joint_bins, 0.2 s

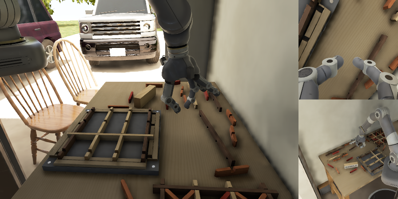R joints 47 42 7 105 -7 31 -40, 502 -359 97, 14 -2 -99, 97 -17 15, 18, tips 0 -22 176, 30 119 162, 0 19 178, -30 125 157. Torso joints 880. Base. Camera 92 -755 396, 51 74 -44, 82 -58 -3

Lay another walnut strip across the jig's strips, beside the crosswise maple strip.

102 142 108 100 136 136 171 30 128 128 128 128 127 130 128 128 128 128 128 128 128 128 128 128
